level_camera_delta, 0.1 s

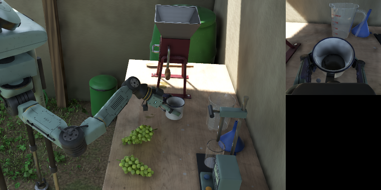R 184 859 1206, 87 50 5, 6 1 -100, 80. Camera 927, 2 55 84, 100 -3 0

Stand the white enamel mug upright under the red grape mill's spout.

R474500528500500500490
